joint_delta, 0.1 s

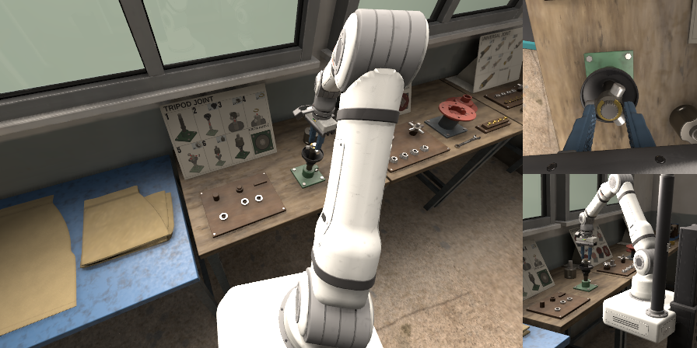R joints 18 32 99 0 50 58, 580 -172 1006, 0 0 -100, 97 23 0, 32. Torso joints 548. Camera 0 136 1575, 63 -12 -76, -19 -98 0

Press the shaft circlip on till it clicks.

R500502503500495500468
